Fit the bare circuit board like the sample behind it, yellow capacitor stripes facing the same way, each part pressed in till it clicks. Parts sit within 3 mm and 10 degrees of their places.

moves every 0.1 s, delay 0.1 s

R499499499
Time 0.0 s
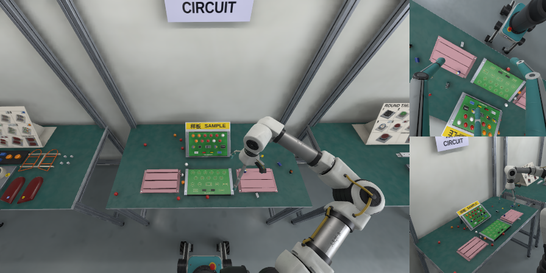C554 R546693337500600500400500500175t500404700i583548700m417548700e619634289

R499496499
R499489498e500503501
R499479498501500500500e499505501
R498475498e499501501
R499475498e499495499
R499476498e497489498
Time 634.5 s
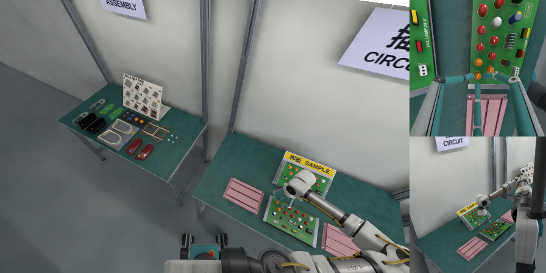C554 R612764321495600494420492441018t500485700i514509699m487507700e643657245

Rt500506500i496498500m505497500
R498499499t500506500i496498500m505497500
Rt500506500i496498500m505497500
R499502499t500506500i496498500m505497500
R499505499i496498500
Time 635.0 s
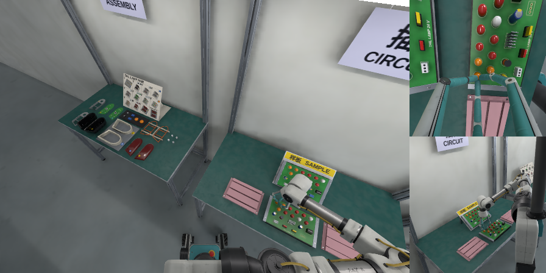C554 R611765321500600500419500441002t500494700i508505699m494503700e643657242

R499507499i496498500
R499508499i496497500
R498509498t500504499i497498499m505496498
R499511498t500508497i492495496m511493495
R498512498t500509497i491494496m512492495
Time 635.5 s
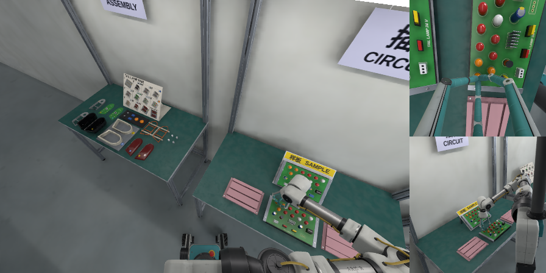C554 R612766321501600500419501441000t500496700i506504700m495504700e644657244

R498513498t500509497
R498513498i492494496
hold
hold
R498507498t500506498i493495497m509492496
R498502498t500498499i500499498m501497498
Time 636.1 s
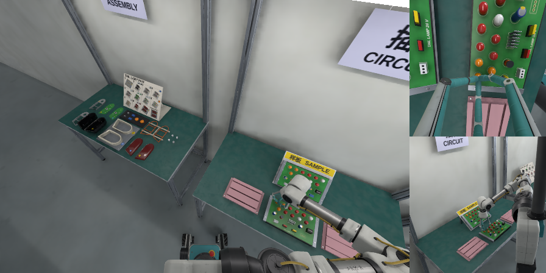C554 R613767322501600501419501441000t500496699i505504699m495505700e645657244

R498501498t500490500i507503500m493502499
Rt500487501i509505501m490505500
Rt500487501
Rt500495501
Rt500499500
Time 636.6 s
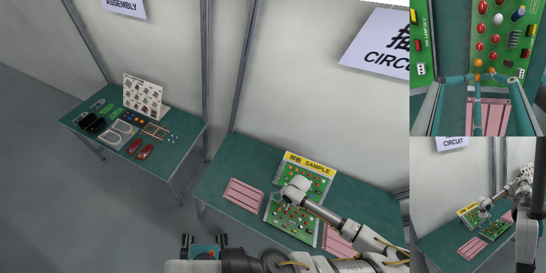C554 R611767321500600500419500441019t500483700i513508700m487508699e644657243

R499497499t500498500i503502500m497501500
R499491499i504502500m497502500
R499484499
R499479499
R499477499m499500500
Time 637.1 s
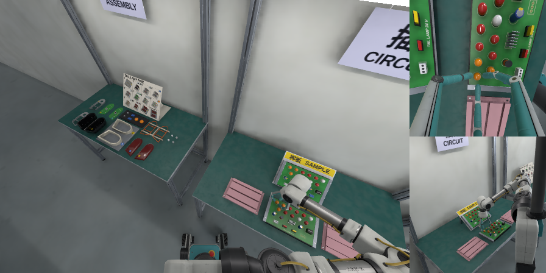C554 R611765320500600500419500441028t500480700i518510700m483510699e643657242

R499479499
R498483499
R499489499
hold
hold
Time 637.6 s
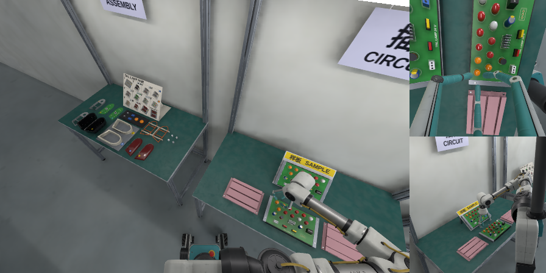C554 R611757320500600500419500441029t500479700i518510700m482510699e644655240

hold
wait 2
B500498500
B498491501
B496482502
B495472502
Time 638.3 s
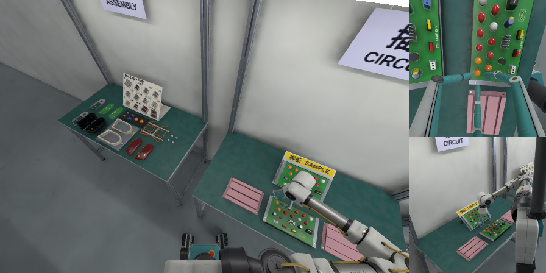C554 R612757320500600500419500441029t500479700i518510700m482510699e645655239

B493463502
B491455503
B490449503
B489445503
B489441504
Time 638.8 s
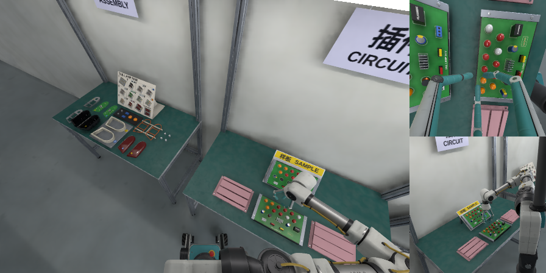C554 R614757320500600500419500441029t500479700i518510700m482510699e646655240

B488439505
B488438504
B488439504
B489441504
B489446504
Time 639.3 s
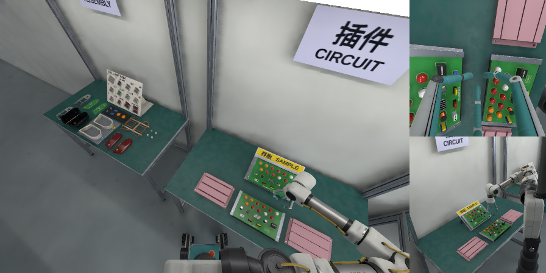C554 R612757321500600500419500441029t500479700i518510700m482510699e644655240

B490451503
B491458502
B493466502
B495474502
B497483501
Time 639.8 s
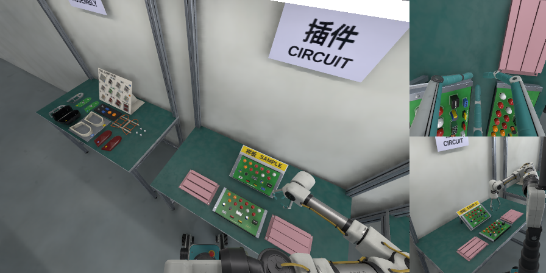C554 R609757321500600500419500441029t500479700i518510700m482510699e641655240

hold
hold
hold
hold
hold
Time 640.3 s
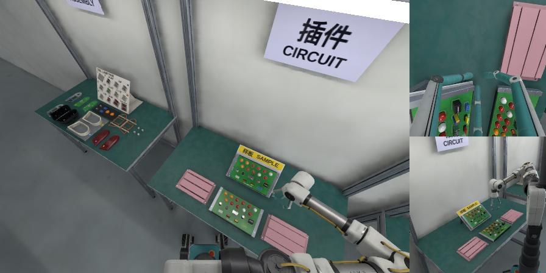C554 R609757320500600500419500441029t500479700i518510700m482510699e642655240

hold
hold
R500499499
hold
hold
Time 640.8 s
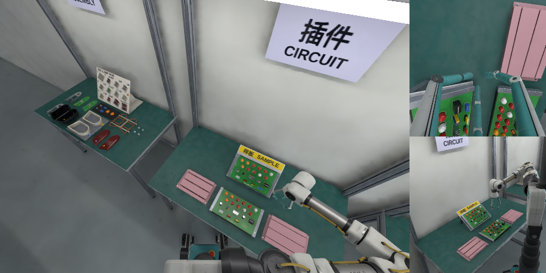C554 R611757320500600500419500441029t500479700i518510700m482510699e643655240

R500483501501502502500
R503468503502505504500
R510453512504508506500
R516449521504509508500
R524456534504509509500
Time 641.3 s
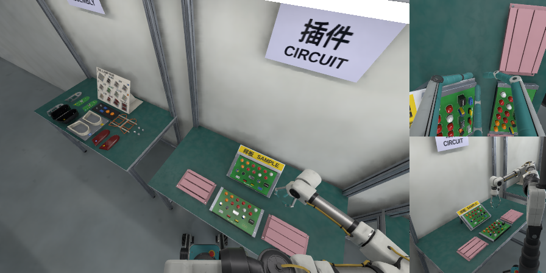C554 R612748322496600502416498445029t500479700i518510700m482510699e643653236

R530468544504510509500
R535485550503510509500
R537498554504510509500
R536512553503510509500
R535521551504510509500
